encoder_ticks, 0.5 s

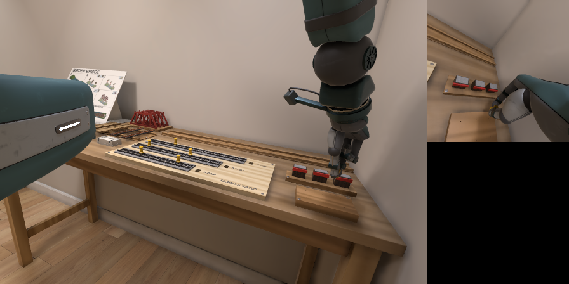R joints -28 41 105 -4 0, 576 295 74, 0 0 -100, 88 47 0, 0, tips 14 37 124, 16 55 125, 6 44 64. Torso joints 643. Base. Camera 280 -81 226, 6 96 -27, 100 -4 8
1726,2519,3243,2006,2050,0,14,37,124,16,55,125,6,44,64,643,0,0,2048

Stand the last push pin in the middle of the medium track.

1601,2506,3259,2003,2048,0,16,50,119,18,43,121,6,44,63,642,0,0,2048
